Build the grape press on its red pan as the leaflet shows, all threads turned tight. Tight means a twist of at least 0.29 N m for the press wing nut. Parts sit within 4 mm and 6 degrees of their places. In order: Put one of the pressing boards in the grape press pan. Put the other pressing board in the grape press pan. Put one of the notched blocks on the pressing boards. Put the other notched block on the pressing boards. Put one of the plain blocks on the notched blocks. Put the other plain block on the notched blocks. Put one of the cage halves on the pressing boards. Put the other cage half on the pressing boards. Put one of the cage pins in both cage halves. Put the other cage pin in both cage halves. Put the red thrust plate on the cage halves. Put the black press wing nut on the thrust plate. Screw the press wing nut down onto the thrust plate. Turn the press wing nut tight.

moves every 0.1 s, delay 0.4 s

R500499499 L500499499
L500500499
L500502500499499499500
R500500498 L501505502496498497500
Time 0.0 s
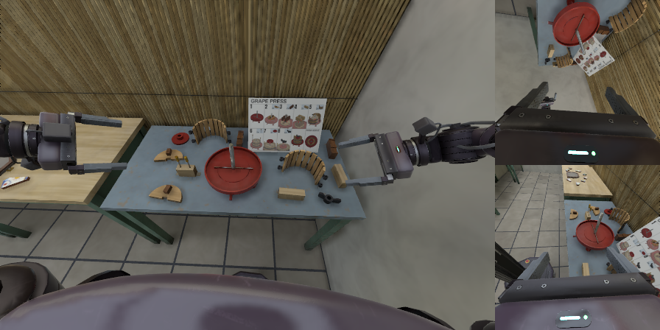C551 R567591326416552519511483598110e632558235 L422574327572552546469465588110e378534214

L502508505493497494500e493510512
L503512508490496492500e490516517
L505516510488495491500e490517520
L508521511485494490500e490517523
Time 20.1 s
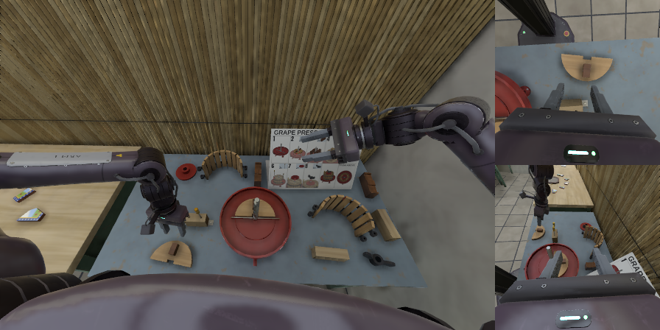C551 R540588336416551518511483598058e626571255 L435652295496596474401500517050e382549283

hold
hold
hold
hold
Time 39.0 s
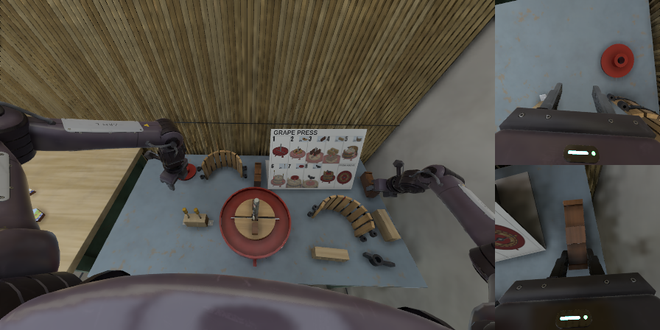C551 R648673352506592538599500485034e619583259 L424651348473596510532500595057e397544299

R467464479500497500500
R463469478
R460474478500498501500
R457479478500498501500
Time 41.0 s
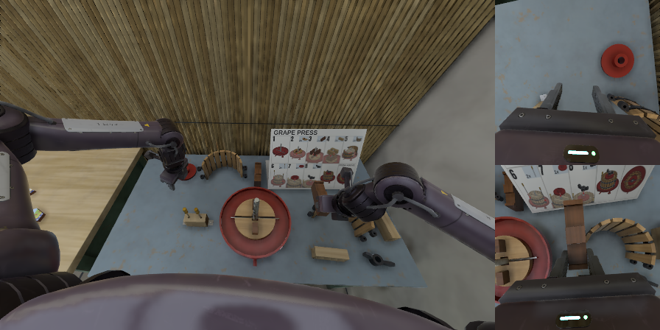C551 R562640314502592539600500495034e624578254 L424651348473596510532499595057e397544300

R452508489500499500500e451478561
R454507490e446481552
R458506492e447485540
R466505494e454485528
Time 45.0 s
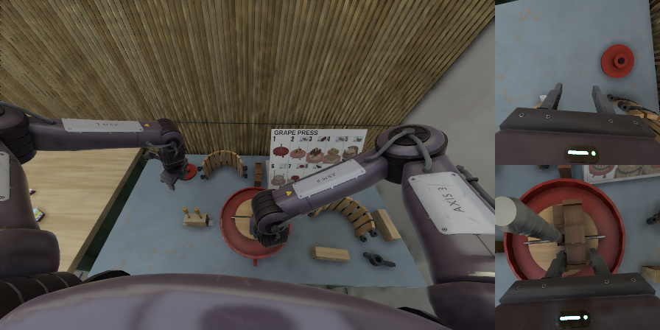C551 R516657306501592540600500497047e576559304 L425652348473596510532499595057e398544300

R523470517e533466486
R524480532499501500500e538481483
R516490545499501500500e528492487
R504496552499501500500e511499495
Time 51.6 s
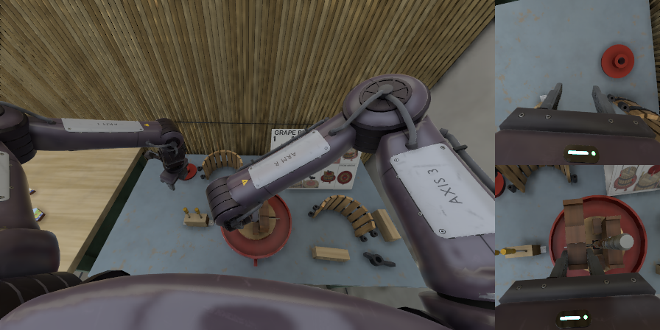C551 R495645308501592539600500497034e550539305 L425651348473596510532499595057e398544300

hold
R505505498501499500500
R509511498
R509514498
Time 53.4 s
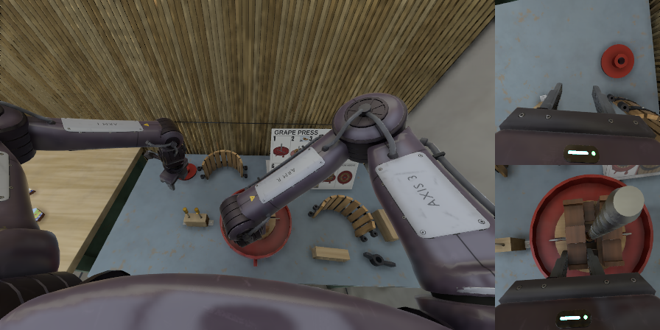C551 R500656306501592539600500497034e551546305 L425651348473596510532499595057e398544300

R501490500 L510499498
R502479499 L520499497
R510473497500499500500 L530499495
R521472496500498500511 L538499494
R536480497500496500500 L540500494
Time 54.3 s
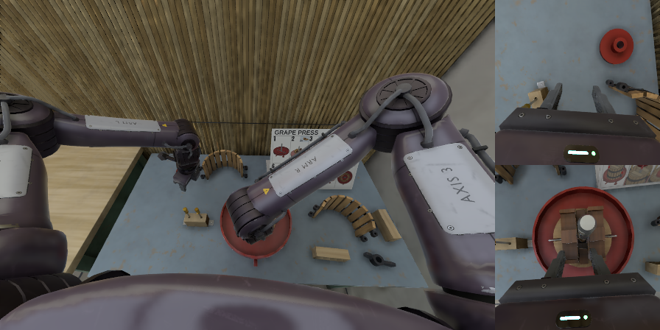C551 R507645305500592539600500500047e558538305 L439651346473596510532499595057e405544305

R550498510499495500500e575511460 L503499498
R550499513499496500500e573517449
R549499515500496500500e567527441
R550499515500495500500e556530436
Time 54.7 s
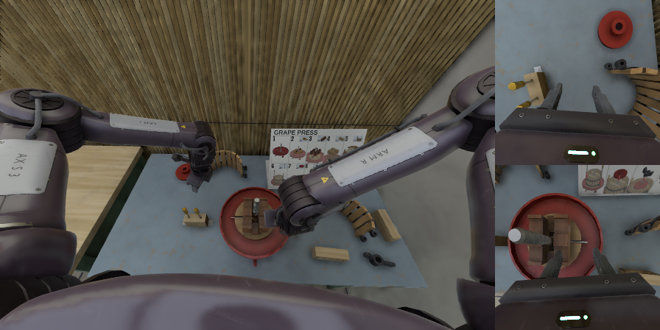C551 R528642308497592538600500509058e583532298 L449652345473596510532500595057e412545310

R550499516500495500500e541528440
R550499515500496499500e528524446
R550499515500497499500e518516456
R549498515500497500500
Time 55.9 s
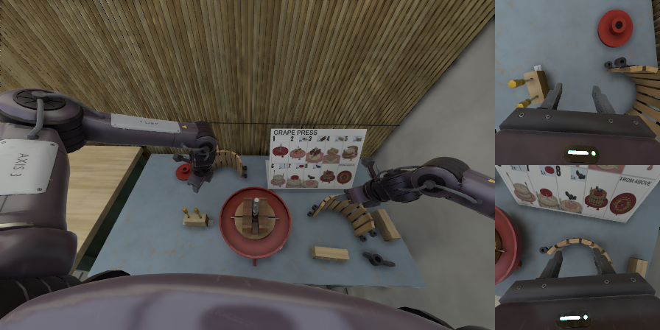C551 R593641327491593535597500526058e631551239 L449652345473596510532499595057e412546310

hold
hold
hold
hold
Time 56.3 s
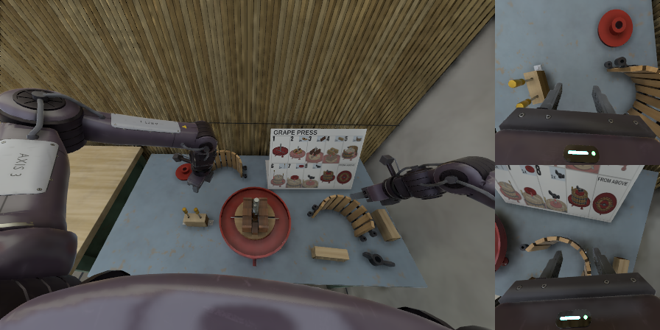C551 R606641328490593535596500527058e631552235 L449652345473596510532499595057e412546310

R498499499
R497499499
hold
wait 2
B500500495
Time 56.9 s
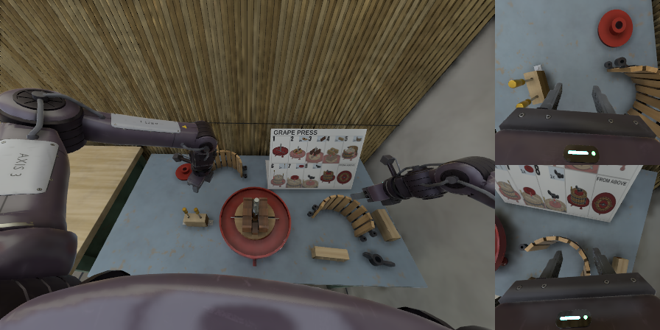C551 R606641328490593535596500527058e631552234 L449652345473596510532499595057e412546310

B501500482
B503501464
B504502449
B505502442
B505501444
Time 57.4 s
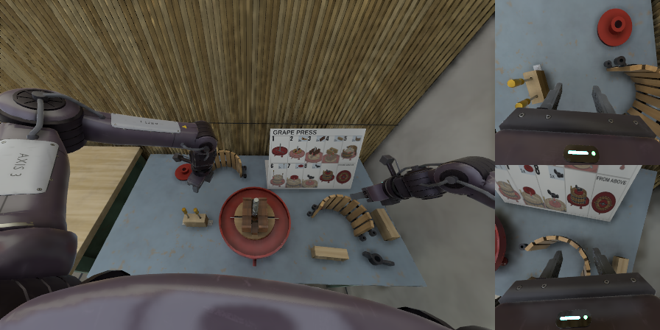C551 R605641328490593535596500527058e632552235 L449652345473596510532499595057e412546309

B504501452
B502501467
B501501485
hold
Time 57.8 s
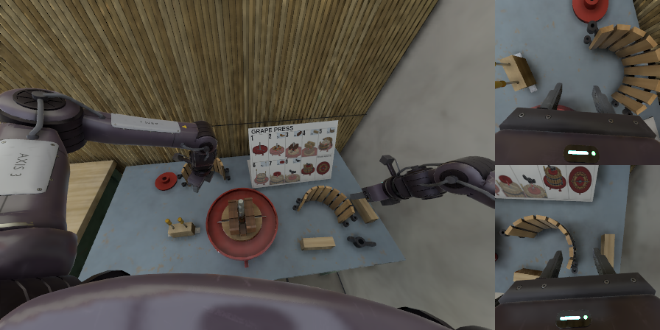C551 R605641328490593535596500527058e631552234 L449652345473596510532499595057e412546310

hold
hold
hold
hold
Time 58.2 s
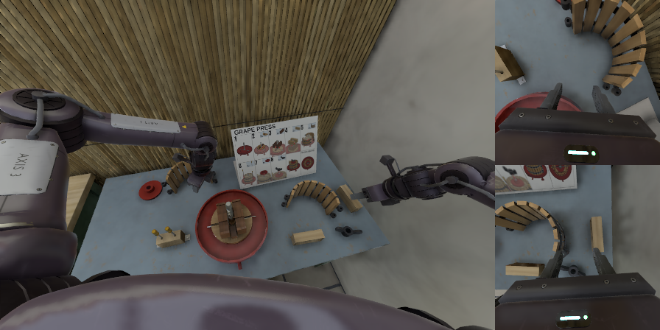C551 R605641328490593535596500527058e631552235 L449652345473596510532499595057e412546310

hold
hold
hold
R506503499
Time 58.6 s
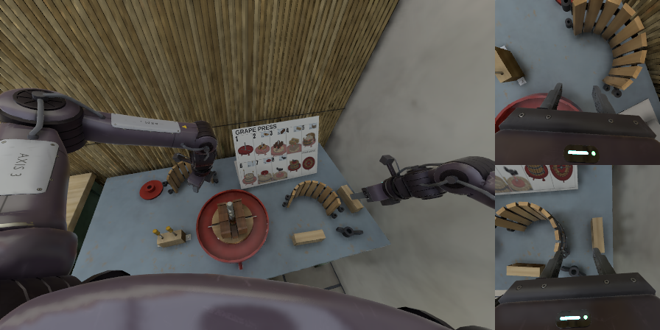C551 R605641328490593535596500527058e632552234 L449652345473596510532499595057e413546310

R514509499
R522514498
R527517497
R529517496500499500500
R527515496
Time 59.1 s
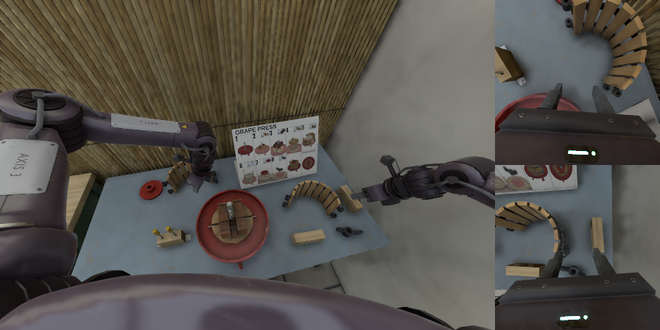C551 R607641328490593535596500527058e632552234 L449652345473596510532499595057e413546310

R521512497
R514508497
R506503498
hold
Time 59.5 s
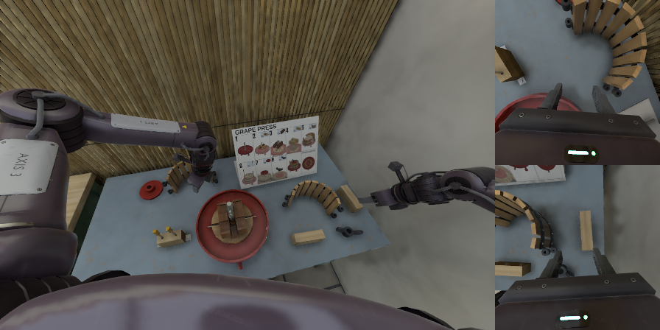C551 R619650327489593535596500528058e631553234 L449652345473596510532499595057e412546310

hold
R497506502
R496514506
R495523510
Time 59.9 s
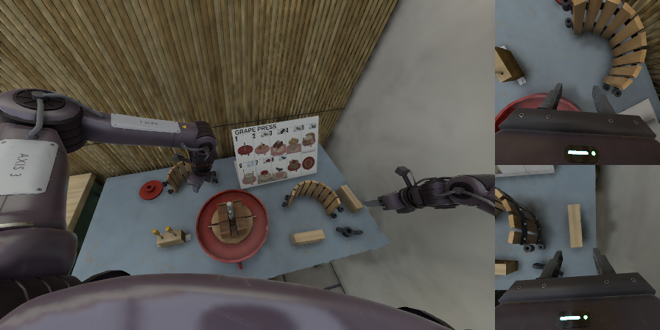C551 R625653326490593535596500528058e631554234 L449652345473596510532499595057e412546310

R494528511500501499500
R494529511
R494528510
R495524508
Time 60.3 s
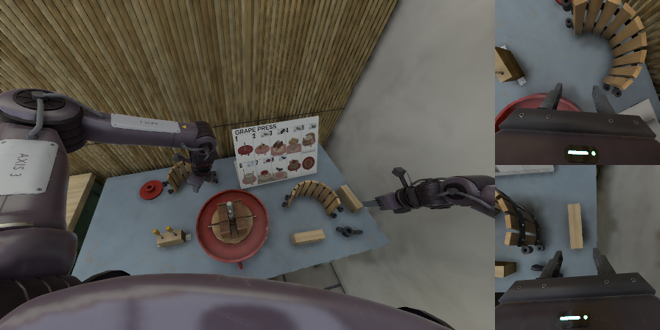C551 R624656328490593535596500528058e631554238 L449652345473596510532499595057e412546310

R497519506
R498514504501500500500
R498511503
R498506501
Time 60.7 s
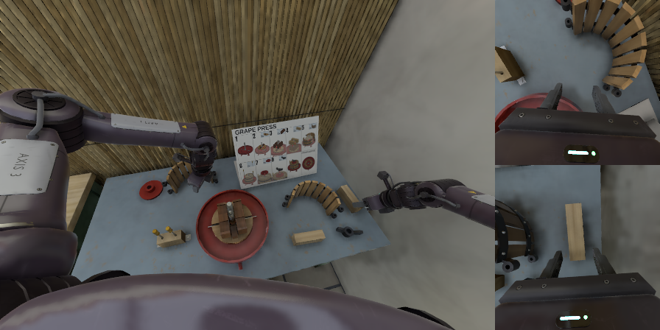C551 R622669333490593535596500527058e629557249 L449652345473596510532499595057e412546310

hold
hold
R499498499500500500460
R500498499500500500460
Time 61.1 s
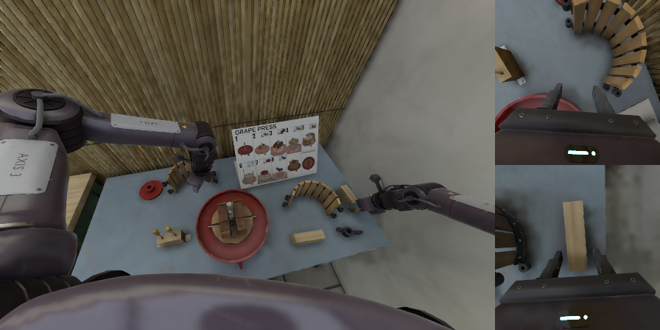C551 R621677335490593535596500527058e627560254 L449652345473596510532499595057e412546310

R500499500500500500460
hold
R498499499
R498498498500500500460
R499498499500500500490
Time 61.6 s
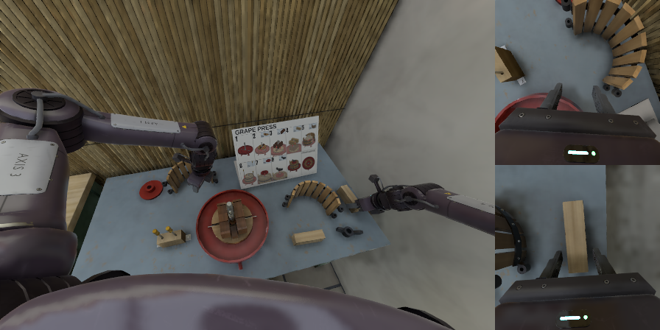C551 R621677336490593535596500527057e627560255 L449652345473596510532499595057e412546310

R500498499500500500490
R499498499500500500490
hold
hold
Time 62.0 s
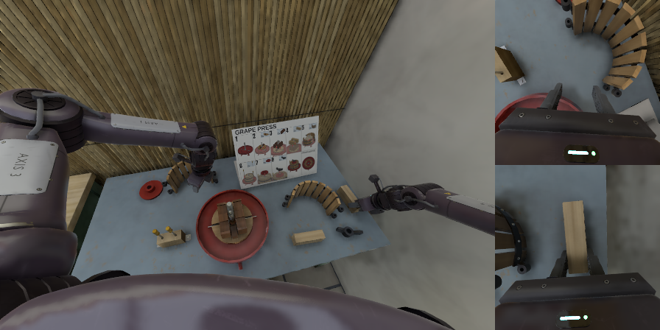C551 R621677335490593535596500527034e627560255 L449652345473596510532499595057e412546310

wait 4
R499490500
R498479500
R494467501501497500500
R489460501500495500500
R482454501500492500500
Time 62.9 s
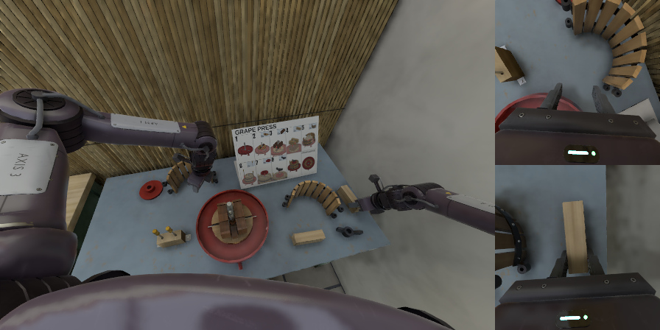C551 R621677335490593535596500527034e627560255 L449652345473596510532499595057e412546310

R476452500500489500500
R470454497500486500500
R465457493500484500500
R461463488500483500500
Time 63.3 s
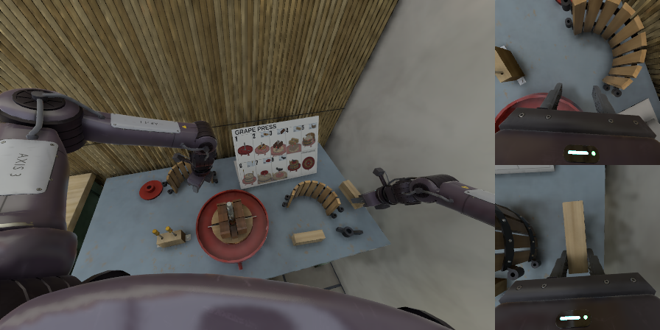C551 R618662336488593535595500532034e629555248 L449652345473596510532499595057e412546310

R457468485500482500500
R454475482500481500500
R453480480499481500500
R452486478499481500500e499494507
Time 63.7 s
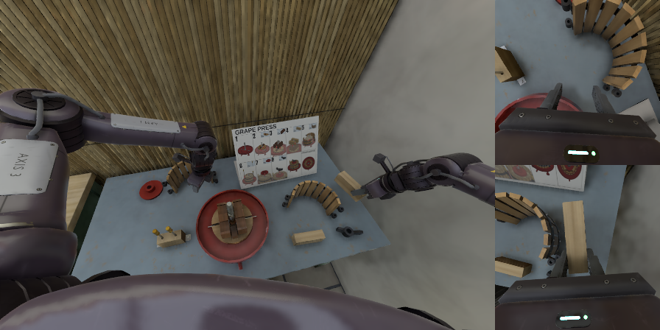C551 R607645335482593532587500549034e630552243 L449652345473596510532499595057e412546310

R450490477500481501500e497493510
R450495477500482501500
R449498477500482500500
R449501477500482500500
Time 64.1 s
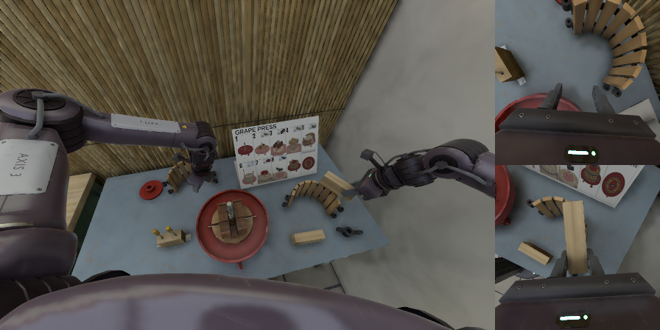C551 R588634328475593526570499571034e631551242 L449652345473596510532499595057e412546310

R449503478500483501500
R449504480500484501500
R449505481500484500500e484496540
R448506483500484500500e481496544
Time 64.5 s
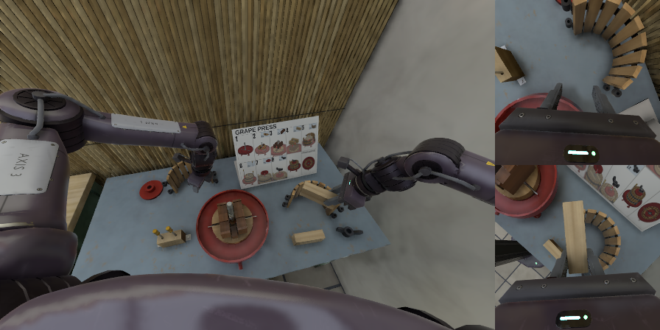C551 R566632318469593517547500588034e630549247 L449652345473596510532499595057e413546310

R448507484500484500500e476499546
R448507487500485501500e469499547
R448507489500486501500
R447506492500487500500
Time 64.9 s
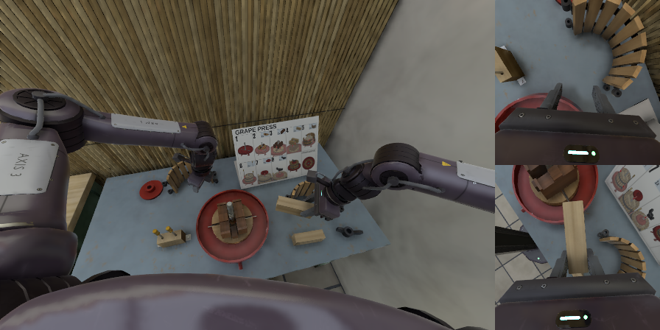C551 R544634309465593509523500597034e625547261 L449651345473596510532499595057e413546310

R448505495500487500500
R452503498500488501500
R457502500500490501500
R468501501501493500500
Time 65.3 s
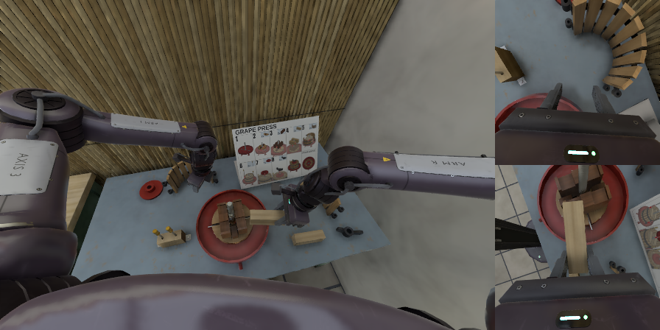C551 R519638303464593499498500600034e608547286 L449652345473596510532499595057e413546310

R479500500501496500500
R491499500500498501500
hold
R502499499
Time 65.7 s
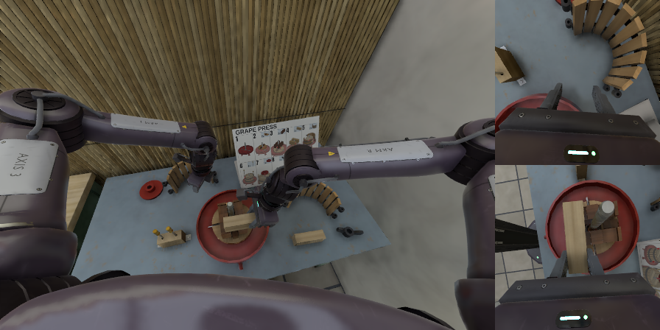C551 R498640302465593493481501598034e591549298 L449652345473596510532499595057e413546310

hold
hold
hold
R501499499
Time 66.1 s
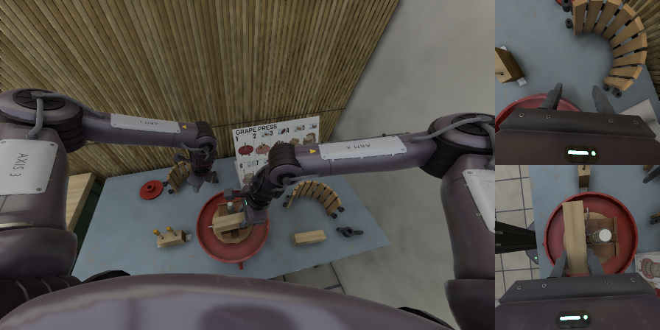C551 R494640303465593492478500598034e589550299 L450652345473596510532499595057e413546310

R502499499
hold
hold
hold
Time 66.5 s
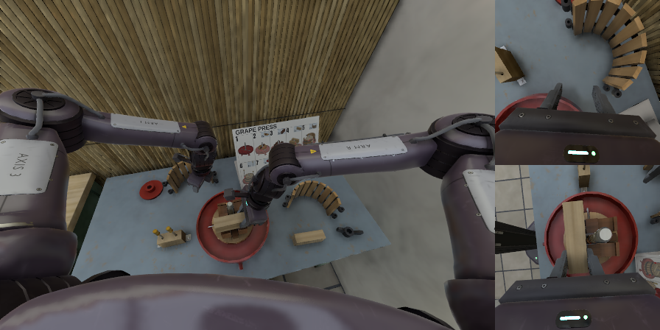C551 R495640303465593492478500598034e589550299 L449652345473596510532499595057e413546310

R500503502500500501500
R499506505500499501500
R500507503500499501500
R500506501
R500506499
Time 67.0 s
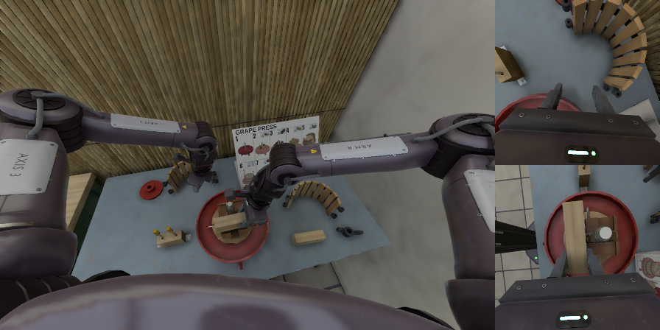C551 R495640303464593492478500598034e589550299 L449652345473596510532499595057e413546310

R500505498
R501505499
R501506500
hold
